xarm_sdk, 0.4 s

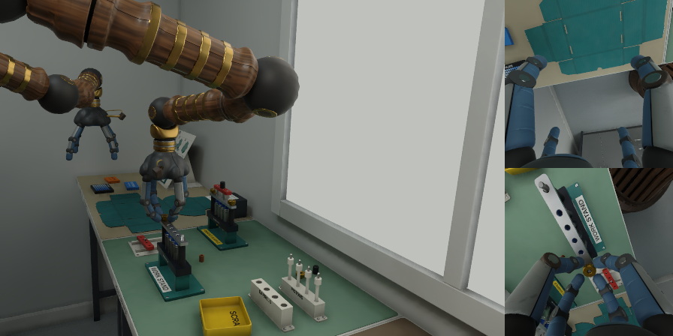R 586 -115 160, 0 -1 -100, 24 97 -1, 31, tips 0 -26 179, 25 0 179, 0 25 178, -25 0 178. L 823 447 239, 0 0 -100, 0 -100 0, 195, tips 0 110 179, 110 0 179, 0 -110 179, -110 0 179. Camera -233 -817 520, 87 46 -20, 47 -88 4
right.set_servo_cartesian([586.3, -115.1, 159.9, -179.6, 0.1, 165.9])
right.set_gripper_position(136)
right.move_thumb(0.0, -25.9, 178.7)
right.move_index(25.3, -0.3, 178.6)
right.move_middle(0.2, 24.9, 178.4)
right.move_ring(-25.4, -0.4, 178.5)
left.set_servo_cartesian([823.3, 446.8, 239.4, -179.9, 0.1, 0.0])
left.set_gripper_position(850)
left.move_thumb(0.0, 109.7, 178.9)
left.move_index(109.8, 0.0, 178.8)
left.move_middle(0.0, -109.8, 178.8)
left.move_ring(-109.8, 0.0, 178.8)

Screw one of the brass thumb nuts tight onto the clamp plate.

right.set_servo_cartesian([586.6, -114.7, 160.0, -179.6, 0.1, 212.5])
right.set_gripper_position(137)
right.move_thumb(0.0, -26.1, 179.2)
right.move_index(25.0, -0.3, 179.2)
right.move_middle(0.2, 25.5, 178.9)
right.move_ring(-26.0, -0.4, 178.6)
left.set_servo_cartesian([823.3, 447.1, 239.4, -179.9, 0.1, 0.0])
